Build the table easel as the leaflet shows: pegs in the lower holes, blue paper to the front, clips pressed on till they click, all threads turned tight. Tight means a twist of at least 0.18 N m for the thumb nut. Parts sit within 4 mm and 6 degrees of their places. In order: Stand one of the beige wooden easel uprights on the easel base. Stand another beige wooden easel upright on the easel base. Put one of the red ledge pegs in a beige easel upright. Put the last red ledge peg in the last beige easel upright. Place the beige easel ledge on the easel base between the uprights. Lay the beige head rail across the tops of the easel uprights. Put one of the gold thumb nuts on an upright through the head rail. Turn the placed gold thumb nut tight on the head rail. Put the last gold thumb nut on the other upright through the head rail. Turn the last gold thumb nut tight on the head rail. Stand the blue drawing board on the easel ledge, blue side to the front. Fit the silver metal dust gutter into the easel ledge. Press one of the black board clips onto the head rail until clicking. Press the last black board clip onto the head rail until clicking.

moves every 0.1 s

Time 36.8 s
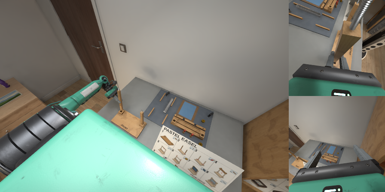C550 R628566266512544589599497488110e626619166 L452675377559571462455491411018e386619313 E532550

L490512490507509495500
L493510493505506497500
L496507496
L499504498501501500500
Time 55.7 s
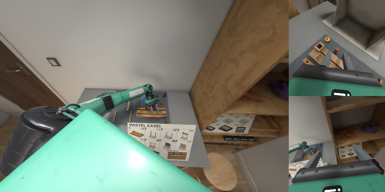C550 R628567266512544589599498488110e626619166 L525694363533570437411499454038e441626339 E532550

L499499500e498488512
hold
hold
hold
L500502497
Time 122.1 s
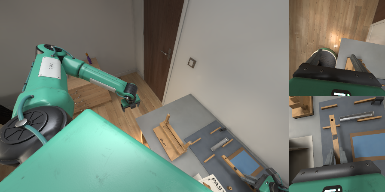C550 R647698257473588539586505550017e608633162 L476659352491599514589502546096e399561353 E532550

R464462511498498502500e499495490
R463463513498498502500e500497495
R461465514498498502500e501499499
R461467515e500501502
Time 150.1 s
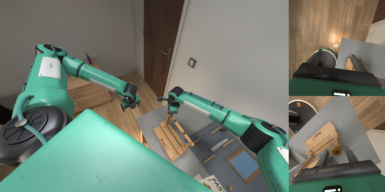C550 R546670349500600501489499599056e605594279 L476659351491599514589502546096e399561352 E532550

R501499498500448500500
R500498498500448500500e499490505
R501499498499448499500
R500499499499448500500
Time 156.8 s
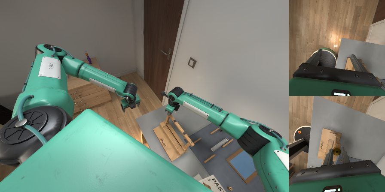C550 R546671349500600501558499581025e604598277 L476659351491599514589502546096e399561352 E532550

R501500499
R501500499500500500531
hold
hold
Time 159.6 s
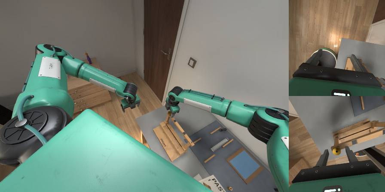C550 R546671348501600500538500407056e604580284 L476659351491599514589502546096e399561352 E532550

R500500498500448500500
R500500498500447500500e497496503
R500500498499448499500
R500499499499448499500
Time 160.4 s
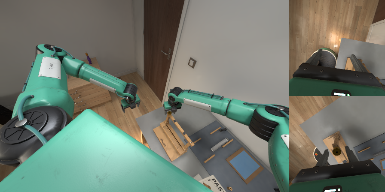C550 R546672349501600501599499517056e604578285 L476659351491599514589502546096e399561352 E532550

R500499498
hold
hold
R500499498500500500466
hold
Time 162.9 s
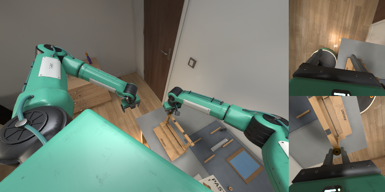C550 R546672349501600500401501485025e604586282 L476659351491599514589502546096e399561352 E532550

R500500498502553500500
R501500498502552500500
R500500498501552500500e498509497
R500500498501553500500
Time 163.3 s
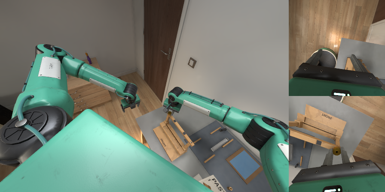C550 R546672348501600500420501559025e605590281 L476659351491599514589502546096e399561352 E532550

R500500498501553500500e497508498
R500500498501552500500
R500500498501552500500
R500500498501553500500e498510497
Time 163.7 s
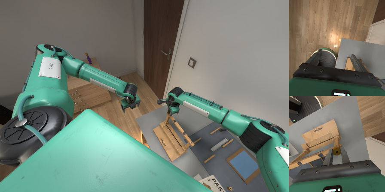C550 R546672348501600500485500599025e604594279 L476659351491599514589502546096e399561352 E532550

R500500498501553500500
R500500498501552500500
R500500498501549500500e497510496
R500500499501531500500
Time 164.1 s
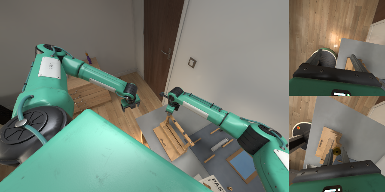C550 R546672348501600500555500584025e604598277 L476659351491599514589502546096e399561352 E532550

hold
hold
hold
R501500498501500500530
hold
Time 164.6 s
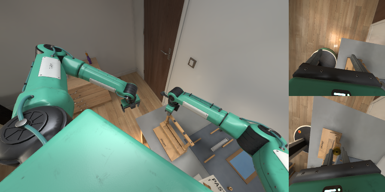C550 R546672349501600500558499581031e604598277 L476659351491599514589502546096e399561352 E532550

hold
hold
R500499499500488500500
R500498499499467500500
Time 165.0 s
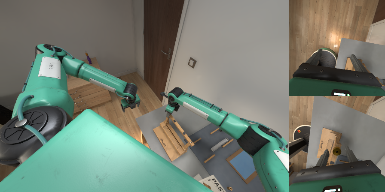C550 R546672348501600501552499585055e604598277 L476659351491599514589502546096e399561352 E532550

R500498499499453500500e499488506
R500498499499448500500
R501498498499448500500
R501498498499448500500e500490505
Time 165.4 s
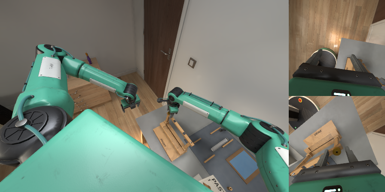C550 R546672348501600500481500598055e604594279 L476659351491599514589502546096e399562352 E532550

R500498499499448500500
R500498499499447500500
R500498498499447500500e499490505
R500499498499448500500
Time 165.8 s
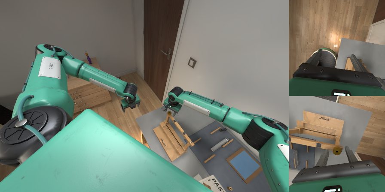C550 R546671348501600500417501556055e605589281 L476659351491599514589502546096e399561352 E532550

R500499499499448500500
R501499498499448499500e497493504
R501499498500447500500
R500498499499447500500e498493503
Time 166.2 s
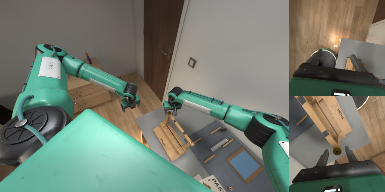C550 R546672348501600500402501481055e605586282 L476659351491599514589502546096e399561352 E532550

R501499499499448499500
R500499499499448500500e497492504
R500499498499448500500
R501498499500448500500
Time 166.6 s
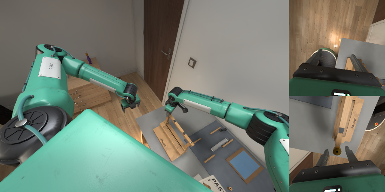C550 R546672348501600500444501417055e604583283 L476659351491599514589502546096e399561352 E532550

R501499498499447499500e498495503
R501500498499447499500
R500499499499448500500e497495503
R500499499499448500500
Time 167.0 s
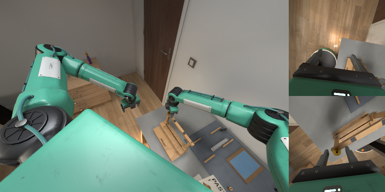C550 R546672348501600501519500402055e604581284 L476659351491599514589502546096e399561352 E532550

R500499499499447500500
R500500498499447500500e497497503
R500500498500459500500
R500499498500480500500
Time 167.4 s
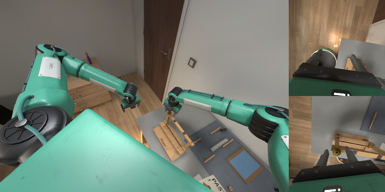C550 R546672348501600501579500439055e604579285 L476659351491599514589502546096e399561352 E532550

hold
hold
hold
R500499499501501500467
hold
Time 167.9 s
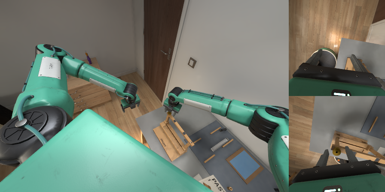C550 R546672348501600501582500442054e604579285 L476659351491599514589502546096e399561352 E532550

R501499498500500500500
hold
hold
hold
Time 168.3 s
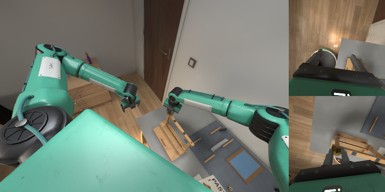C550 R546672348500600501582500442025e604579284 L476659351491599514589502546096e399561352 E532550

R500499499500512500500
R500499499500532500500
R500499498501547500500e497503501
R500499498501552500500
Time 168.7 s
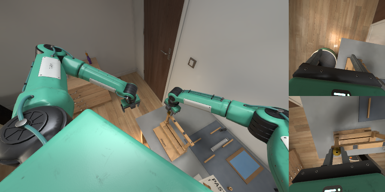C550 R546672348501600501543500410025e604580284 L476659351491599514589502546096e399562352 E532550

R500499498501552500500
R500500498501553500500e499507498
R501500498501553500500
R501500498501553501500e499506499
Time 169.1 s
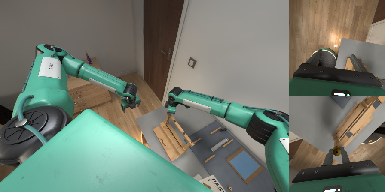C550 R546672348501600500466501406025e604582284 L476659351491599514589502546096e399561352 E532550

R500500498501552501500
R500500499501552500500
R500500499501553500500e498507499
R501500498501553500500
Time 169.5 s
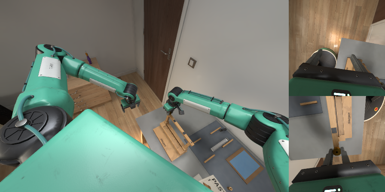C550 R546672349501600500414501449025e604585283 L476659351491599514589502546096e399561352 E532550

R501500498501553500500
R501500498501552500500e499507498
R500500498501552500500
R500500499501553500500
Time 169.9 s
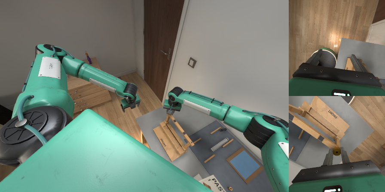C550 R546672348500600500406500534025e605588281 L476659351491599514589502546096e399561352 E532550

R500500499501553500500e498508497
R501500498501552500500
R501500498501552500500
R500500498501552500500e498510497
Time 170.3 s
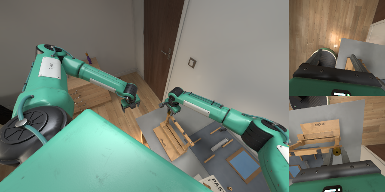C550 R546672348500600500457500590025e605592280 L476659351491599514589502546096e399561352 E532550

R500500498501553500500
R500500498501553500500e498509497
R500500498501552500500
R500500499501552500500
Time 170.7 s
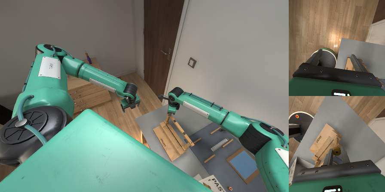C550 R546672348500600501533499594025e605596278 L476659351491599514589502546096e399561352 E532550

R500500498501541500500e497509497
R500500498501520500500
R501500498500505500500
hold
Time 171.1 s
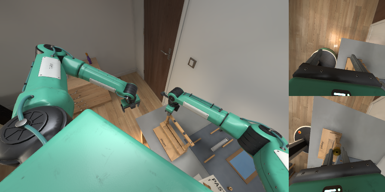C550 R546672349500600501558499581025e604598277 L476659351491599514589502546096e399561352 E532550

R501500499500500500500
R500500499500500500530
hold
R500500498
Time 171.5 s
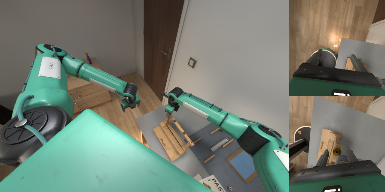C550 R546672349500600501559499581055e604598277 L476659351491599514589502546096e399561352 E532550

hold
R501498498500488500500
R501498499500467500500
R500498499500453500500e500488506
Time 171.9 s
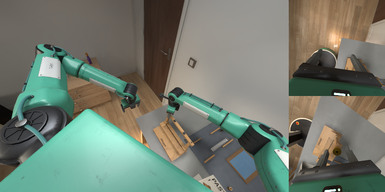C550 R546672348500600501539499592055e604597277 L476659351491599514589502546096e399561352 E532550

R500498499499448500500
R500498499499447500500
R500498499499447500500e499490505
R501498498500448500500
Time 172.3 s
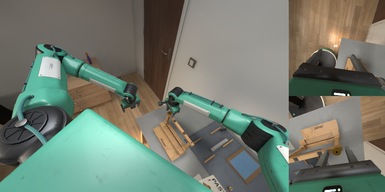C550 R546672349500600500454500589055e605592279 L476659351491599514589502546096e399561352 E532550

R501498498500448499500
R500499498499448499500e497491505
R500499499499448500500
R501498499499447500500e498491505
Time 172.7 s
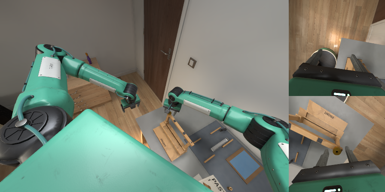C550 R546672349500600500405500530055e605588281 L476659351491599514589502546096e399561352 E532550

R501499498499447500500
R500499499499448500500
R500499499499448499500e496493504
R500499499500447499500
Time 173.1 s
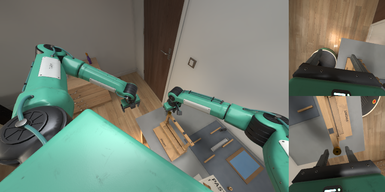C550 R546672349501600500411501454055e604585282 L476659351491599514589502546096e399561352 E532550

R501499498500447500500e498493504
R501499498499448500500
R501498499499448499500
R500499499499448499500e497495503
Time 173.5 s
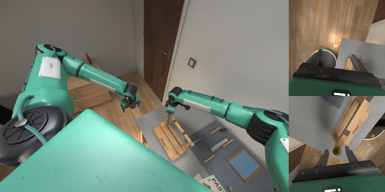C550 R546672349501600500470501405055e604583283 L476659351491599514589502546096e399561352 E532550

R500499499499448500500
R500499498499448500500e498495502
R501500498499447500500
R501500499500447500500
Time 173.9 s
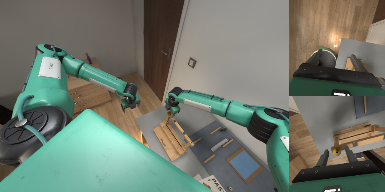C550 R547672349501600500546500411055e604580284 L476659351491599514589502546096e399561352 E532550

R500500499500448500500e497497503
R500499499500460499500
R500499498500480499500
R500499498
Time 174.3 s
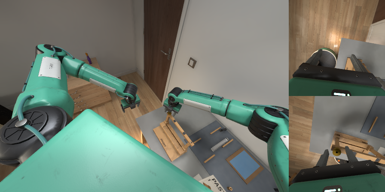C550 R546672349501600501582500442055e604579285 L476659351491599514589502546096e399561352 E532550

hold
hold
R501499499500500501467
hold
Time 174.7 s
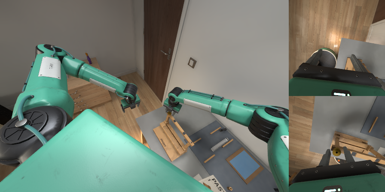C550 R547672349501600501581500442032e604579285 L476659351491599514589502546096e399561352 E532550

R500499498500500500500
hold
R500499498500512500500
R500499498501533500500
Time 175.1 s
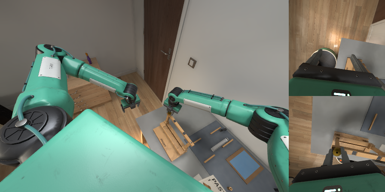C550 R547672349501600501573500431025e604579284 L476659351491599514589502546096e399561352 E532550

R500499498501547501500e499504500
R500499498501552501500
R500499499501552501500
R500499499502552501500e499506499
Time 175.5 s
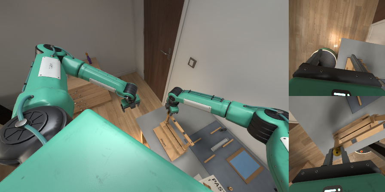C550 R546672349501600501505501400025e604581284 L476659351491599514589502546096e399561352 E532550

R500499499502553501500
R501499499502553500500
R501500498502552500500e499506499
R501500499502552501500
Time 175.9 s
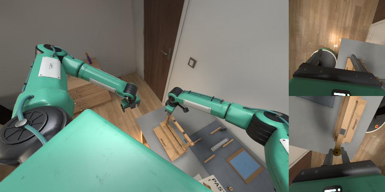C550 R546672349501600501433502426025e604583283 L476659351491599514589502546096e399561352 E532550

R501500499502553501500
R501500499502553500500e498507498
R500500498502552500500
R500500498501552500500
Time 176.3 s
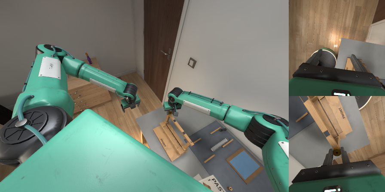C550 R547672349502600501400502495025e605587282 L476659351491599514589502546096e399561352 E532550

R500500498501552501500e498508499
R500500499502553501500
R500500498502553500500
R500500498501552500500e496510498
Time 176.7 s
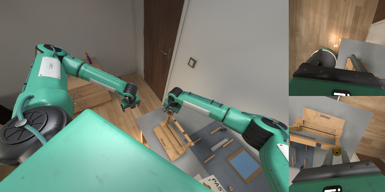C550 R547672349502600501426501567025e605590281 L476659351491599514589502546096e399561352 E532550

R500500498501552501500
R500500498502553501500e498509497
R500500498502553500500
R500500498501552501500
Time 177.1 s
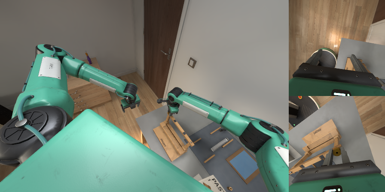C550 R546672349502600500496500600025e604594279 L476659351491599514589502546096e399561352 E532550

R500500498502552501500e498511496
R501500498502552500500
R500500499501541500500
R500500499501520500500
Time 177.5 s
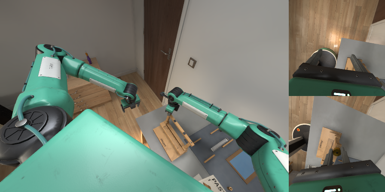C550 R547672349502600500557499582025e603599277 L476659351491599514589502546096e399561352 E532550

hold
hold
R501500498500500500530
hold
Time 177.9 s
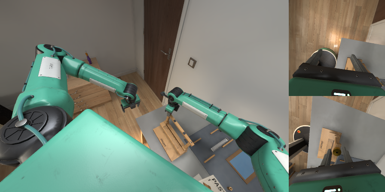C550 R547672349502600500559499581046e603599277 L476659351491599514589502546096e399561352 E532550

hold
hold
R500498498501496500500
R500498499500478500500e500493504
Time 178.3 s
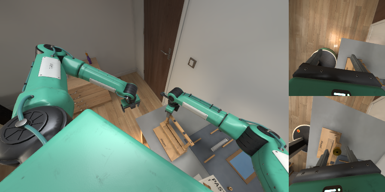C550 R547672349502600501553499585055e603599277 L476659351491599514589502546096e399561352 E532550

R500498499499459500500
R500498499499449500500
R500498498499448500500e500488506
R501498499499448499500
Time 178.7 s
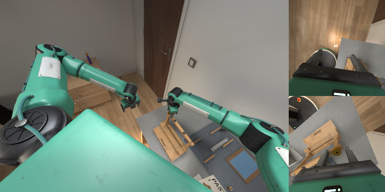C550 R547672349502600501482500598055e604595279 L476659351491599514589502546096e399561352 E532550

R501497499499447499500
R500499498499447500500e499490505
R500499498499448500500
R500498499499448499500
